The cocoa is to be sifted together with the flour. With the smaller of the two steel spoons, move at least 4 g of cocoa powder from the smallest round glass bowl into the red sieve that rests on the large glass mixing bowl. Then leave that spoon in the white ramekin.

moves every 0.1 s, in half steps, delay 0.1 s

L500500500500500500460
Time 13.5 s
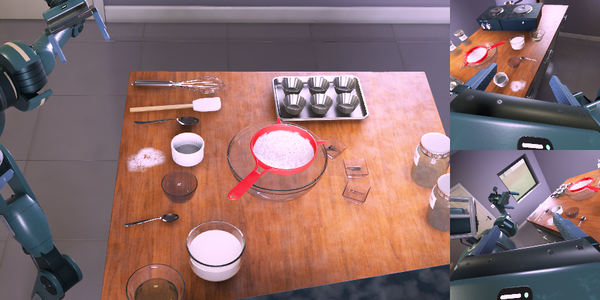C544 R382771528549506587580535452110e320832490 L418778632545550426411533468110e390813715

L507502495500498502460
L518508484500496502460
L536516463501490506460
L556526443501482510460
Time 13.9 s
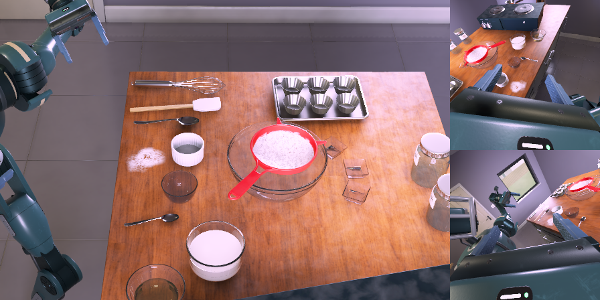C544 R382771528549506587580535452110e320832490 L422780628546551428412531465081e391810715

L571530428501478512460
L578534423501476512460
L580536421501476512461e594432463
L576536421499476512500
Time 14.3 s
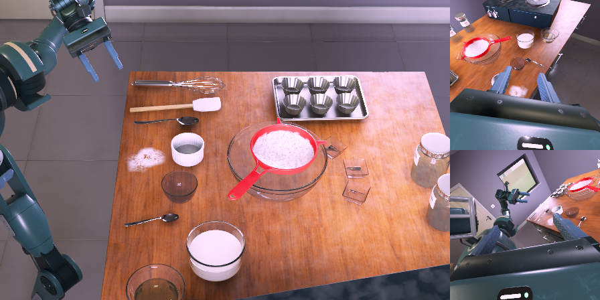C544 R382771528549506587580535452110e320832490 L438787612553557437416523450045e404795710

L565530430499478512500
L547522448499482510500
L536516463497484506500e619562405
L531514471497484506500e610578394
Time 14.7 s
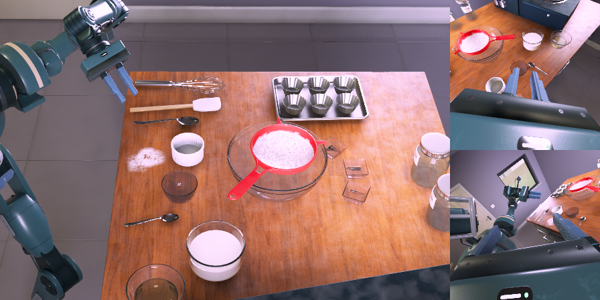C544 R382771528549506587580535452110e320832490 L449793600557561445423517439024e430798693

L531516469499484506500e582558401
L538524455499480510500e563542404
L552536437500472516500e558530395
L560552421502464522500e548506396
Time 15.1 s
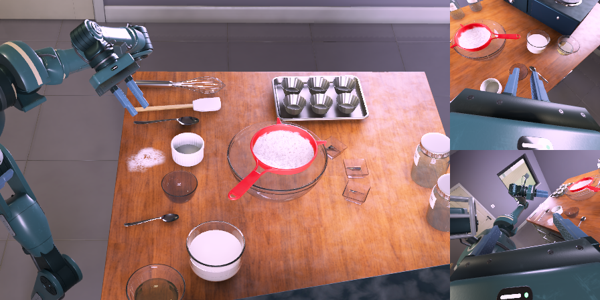C544 R382771529549506587580535452110e320832490 L458798591559567454432510428024e445809672

L556560415502458524500e537486407
L542566422502452526500e528476414
L527572428501448528500e522474414
Re500500502 L508576438501446530500e514474417
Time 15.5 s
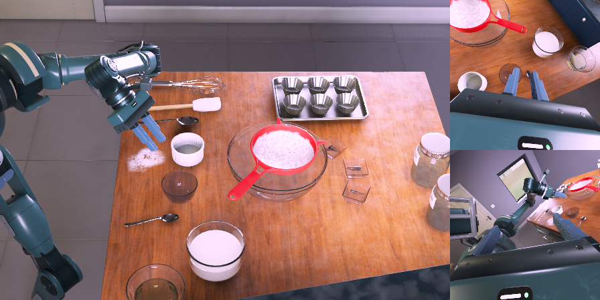C544 R382771528549506587580535452110e320832490 L467812574557579476459502409024e452804652

Re500502502 L484576452501448530500e507476426
L461574468501448530500e502472438
L440574480501448530500e501474452
L435576488501452528500e498478458
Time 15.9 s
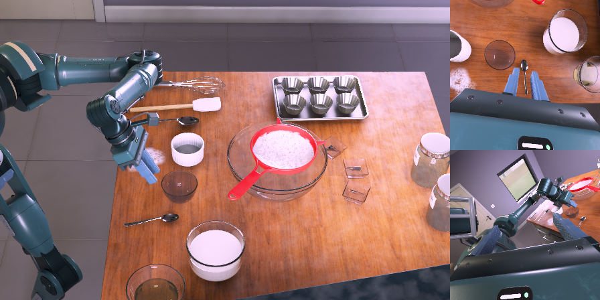C544 R382771528549506587580535452110e320832490 L460828566544590497497499400024e453799638

L445578489502462522500e499490470
L465578487500476516500e498494478
L488574483499490508500e499504486
L503560484
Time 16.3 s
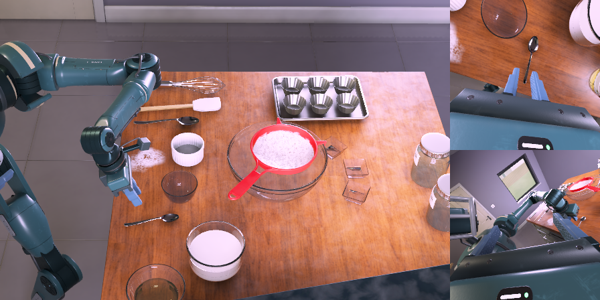C544 R382771528549506587580535452110e320832490 L452844563534594506517500401024e452798633

L505544486
L503524492
hold
hold
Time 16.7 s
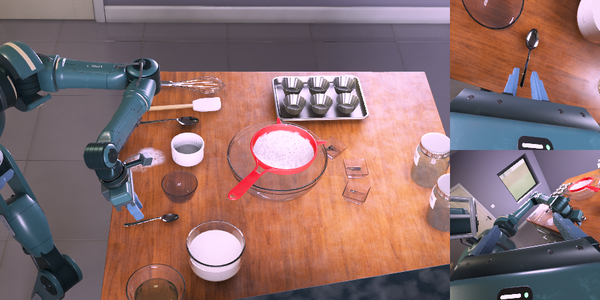C544 R382771528549506587580535452110e320832490 L453850561534594506517500401024e452800631

hold
L502502500
L504506500
L506510501
L508510499
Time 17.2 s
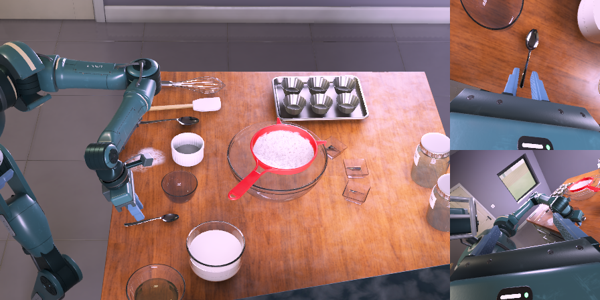C544 R382771528549506587580535452110e320832490 L453852561534594506516500401024e452801631

L508508499
L508508499
L506510501
L506510501
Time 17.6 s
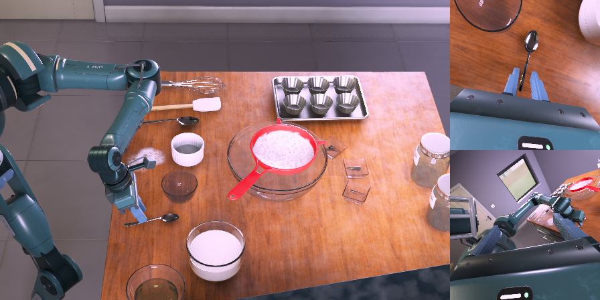C544 R382771528549506587580535452110e320832490 L455854561534594506516500401024e452802632

L506508501
L506510499
L502512498
L500512500
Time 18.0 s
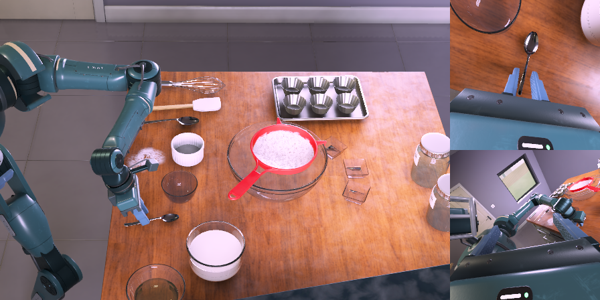C544 R382771528549506587580535452110e320832490 L456856561534594506517500401024e452803632

L498512500
L500512500
L500512500
L500510500
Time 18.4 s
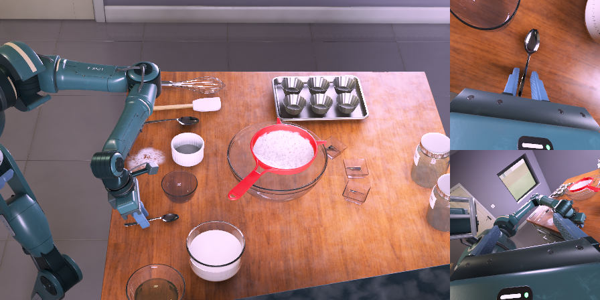C544 R382771528549506587580535452110e320832490 L456858561534594506516500401024e452804632

L500510500
L500512500
L500500500
hold
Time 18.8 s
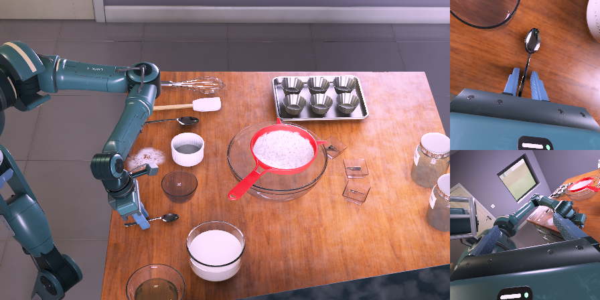C544 R382771528549506587580535452110e320832490 L456859561534594506516500401024e452804632

hold
hold
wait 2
L500500500500500500475
hold
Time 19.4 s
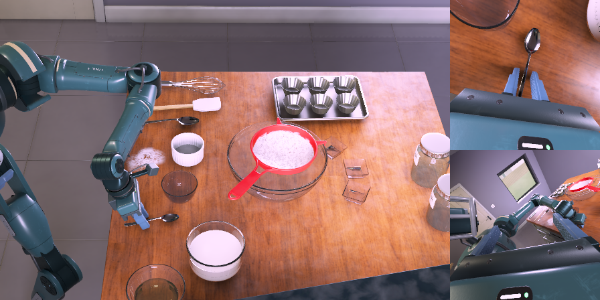C544 R382771528549506587580535452110e320832490 L456859561534594506516500401024e452804632

hold
hold
hold
hold
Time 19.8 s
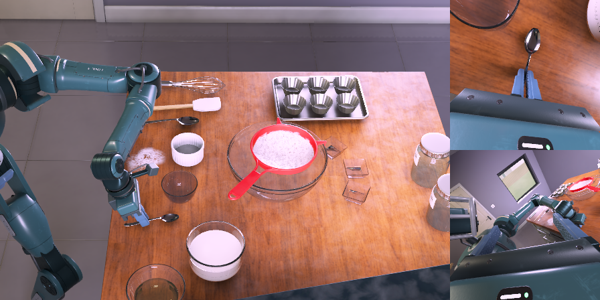C544 R382771528549506587580535452110e320832490 L456859561534594506516500401006e452804632

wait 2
R500498500 L500498500
R500490500e500490500 L500490500e500490502
R500476500e500476500 L500476500e500474502
R500462500e500462500 L500460500e500462502
R500450500e502452498 L500450500e500456502
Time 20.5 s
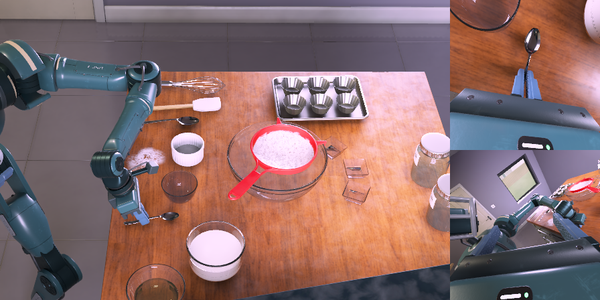C544 R383768528549506587580535452110e320827490 L456855561534594506516500401006e452800632

R500448500e502450498 L500448500e500454502
R500452500e502452498 L500452500e500454502
R500460500e500460500 L500460500e500458502
R500462500e500462500 L500462500e500462500
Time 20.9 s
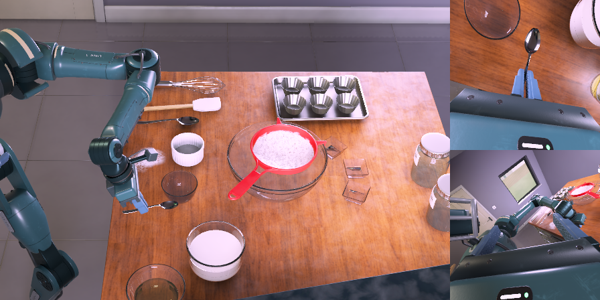C544 R383757528549506587580535452110e321817489 L456844561534594506516500401006e452790632

R500464500e500464502 L500464500e500464500
R500460500e500460500 L500460500e500460500
R500460500e500460500 L500460500e500460500
R500460500e500460500 L500460500e500460500
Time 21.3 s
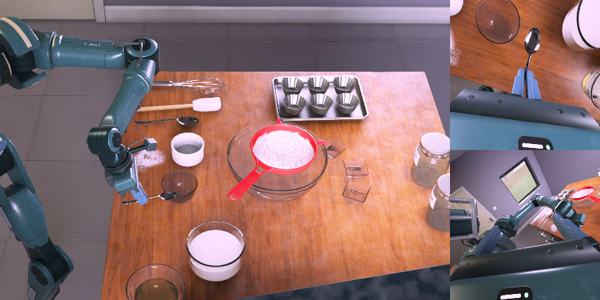C544 R383749528549506587580535452110e321809489 L456836561534594506516500401006e452782632

R500460500e500460500 L500460500e500460500
R500462500e498462500 L500462500e500460500
R500468500e496466502 L500466500e500462500
R500478500e496476504 L500478500e500470500
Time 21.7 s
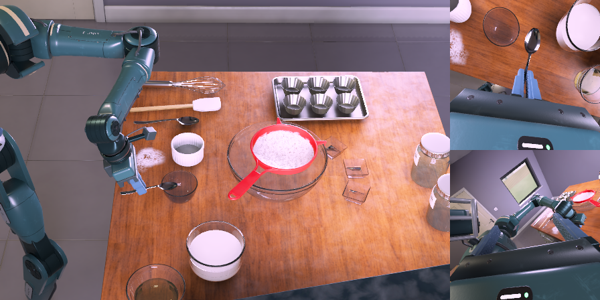C544 R383740528549506587580535452110e320801489 L456828561534594506516500401006e452773632

hold
hold
R500500500
hold
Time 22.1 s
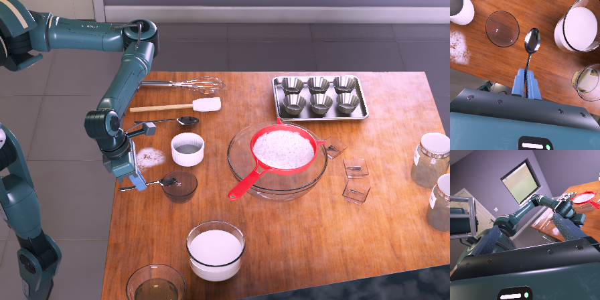C544 R383739528549506587580535452110e320800490 L456826561534594506516500401006e452772632

hold
L500504502500500504500
L501512508497498510500
L504520522496494526500
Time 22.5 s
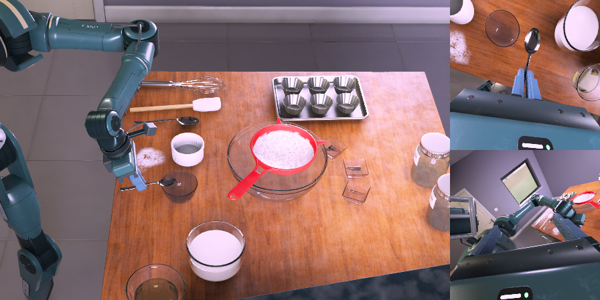C544 R382738528549506587580535452110e320800490 L456827562531595505517500401006e453772633

L507522537492490539500
L508514543490486545500
L508504541490488541500
L507498529493492531500
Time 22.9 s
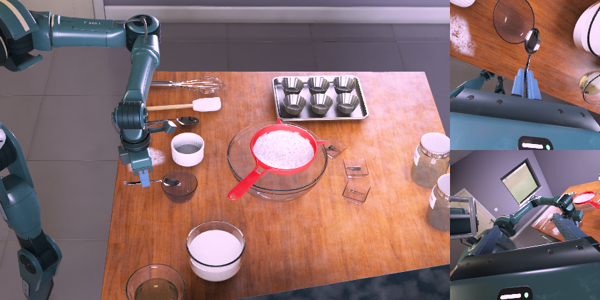C544 R382738528549506587580535452110e320800490 L457830570501600500525500403006e452775645

L506502519496494520500
L503502508
hold
L500500500500500500500
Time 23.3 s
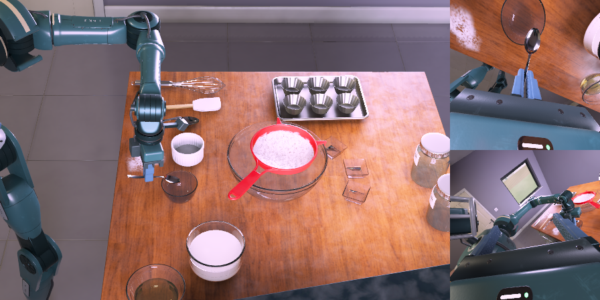C544 R382738528549506587580535452110e320800490 L458831572492600498528500404006e452776648

L500500500
L500500502500500502500
L502498504497500506500
L505498509497500510500
L511498515494500520500
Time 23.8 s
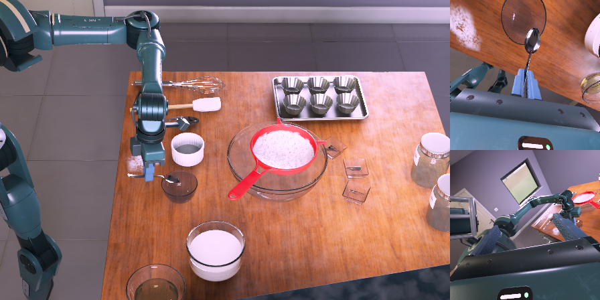C544 R382738528549506587580535452110e320800490 L459830573488599496528500404006e452776649

L512496519493500527500
L516494524491500531500
L514496525491500533500
L510508521491500529500
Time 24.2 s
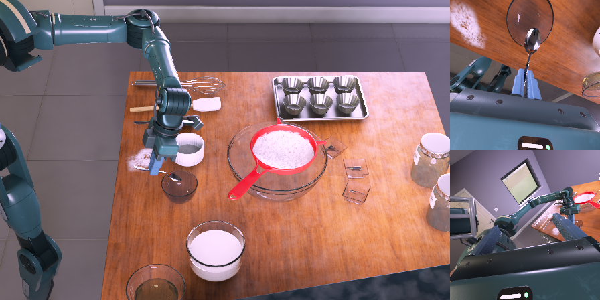C544 R382738528549506587580535452110e320800490 L461830578466594490528500404006e451778653

L507522513494500522500
L503536506497500512500
L500542502
L500542500503500494500
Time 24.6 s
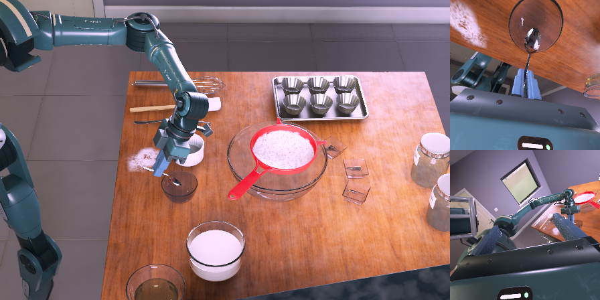C544 R382738528549506587580535452110e320800490 L462836580456589487528500404006e451781653

L502538500505500484500
L504532500506500476500
L506526501507500471500
L510516503507500469500
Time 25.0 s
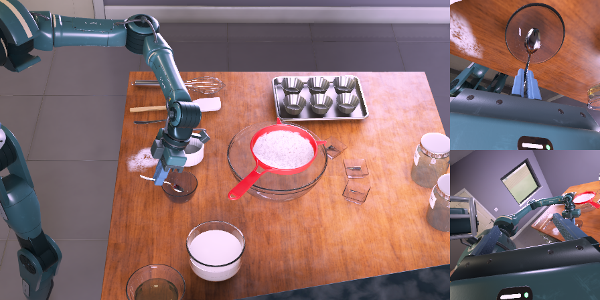C544 R382738528549506587580535452110e320800490 L463843580471595492527500404006e450782654

L512508503509500469500
L506504501509500469500
L496504498509500467500
L490504499509500465500
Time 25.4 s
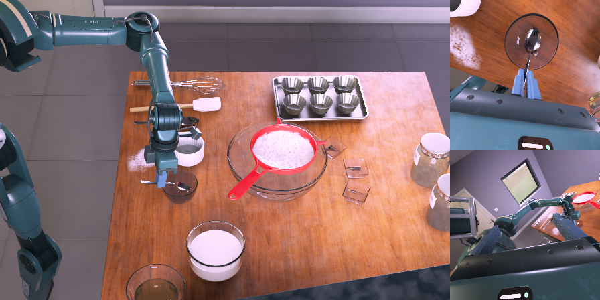C544 R382738528549506587580535452110e320800490 L464845580494600498527500404006e451780654

L490502497509500465500
L490500497511500465500e504494478
L490500497511500465500e504494474
L490494497509500467500e504496474
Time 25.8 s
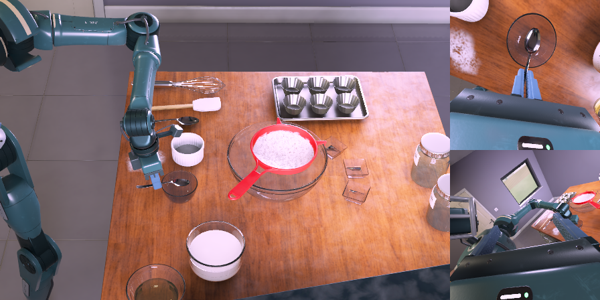C544 R382738528549506587580535452110e320799490 L462845580521598506528500404006e451779651

L494484499509500471500e504494476
L508468501506496478500
L524454506503492486500
L535446509503490494500
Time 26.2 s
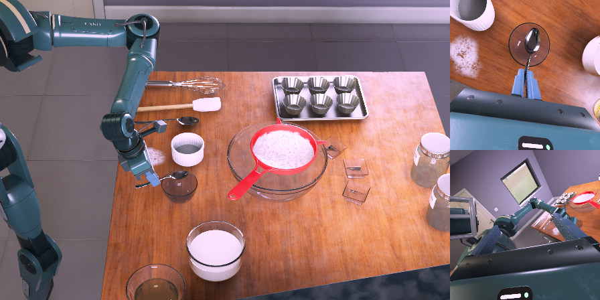C544 R382738528549506587580535452110e320799490 L464839580537592512530500405006e452777648

L545444512502490498500
L555450515500488500500
L563456518500486500500
L570468523500486500500
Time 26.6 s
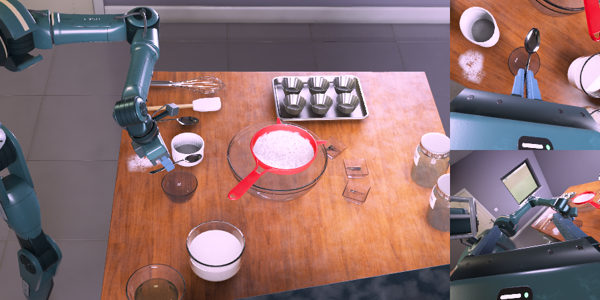C544 R382738528549506587580535452110e320800490 L475828583536592515539500408006e452773650

L576478523500486498500
L582486526500486498500
L586488526500486500500
L584492524496488500500
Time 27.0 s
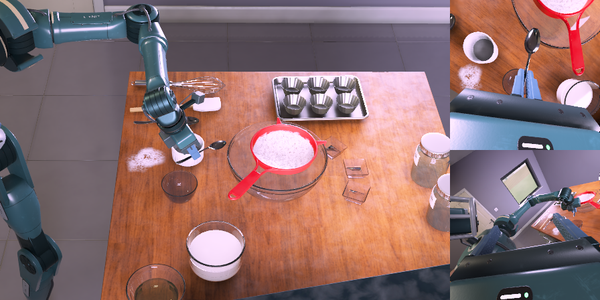C544 R382738528549506587580535452110e320800490 L492824589533592519548501412006e452772651

L581494520490492499500
L577496517484496500500
L573496515478498502500
L567496512472500503500
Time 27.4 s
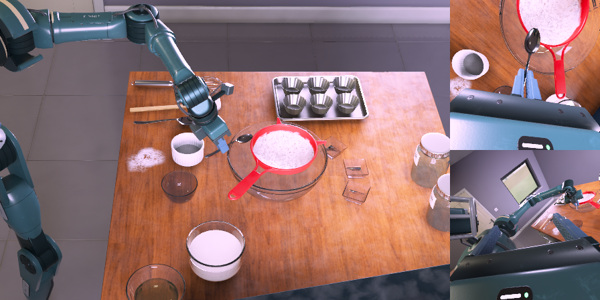C544 R382738528549506587580535452110e320800490 L508824592531594510552492415006e452773652

L560496508470500503500
L552496505465500505500
L544494502463500505500
L536492503463500505500
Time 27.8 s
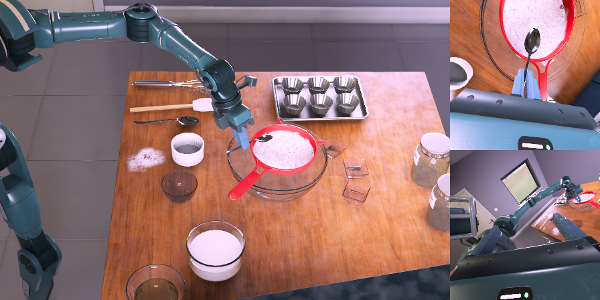C544 R382738528549506587580535452110e320800490 L519823594528595486553473419006e451774655

L528490505463500505500
L522490506463500507500
L520490506463500507500
L519490508463500505500
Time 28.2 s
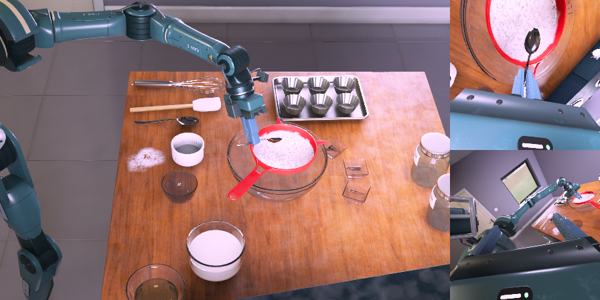C544 R382738528549506587580535452110e320800490 L524821595523589461554455429006e450776660

L517488508463500505500
L513490507463500507500
L511490507463500507500
L509490509463500507500
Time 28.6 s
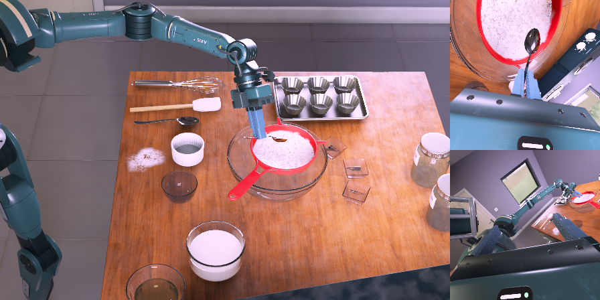C544 R382738528549506587580535452110e320800490 L527819596520576438556439444006e448779663

L509490511463498505500
L507492511465498505500
L505492511465500507500
L503492510465502507500
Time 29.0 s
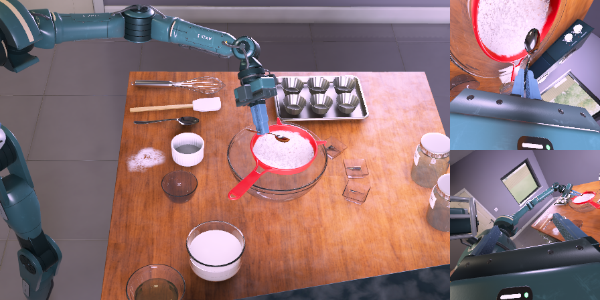C544 R382738528549506587580535452110e320800490 L529817598518557420560429462006e447783665

L503494510467500505500
L501496508476500504500
L500498504484500502500
L500498502
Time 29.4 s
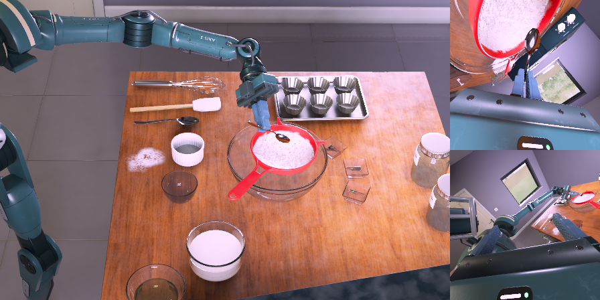C544 R382738528549506587580535452110e320800490 L529816600516542411562425476006e447786664

hold
hold
hold
hold
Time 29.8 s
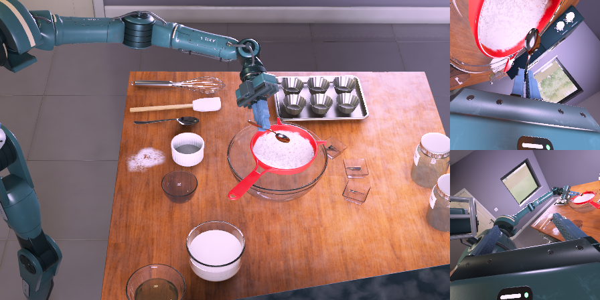C544 R382738528549506587580535452110e320800490 L529816600516541410562425477006e447787664

hold
L496500498506500499500
L491500493516500498500
L479498488531500495500
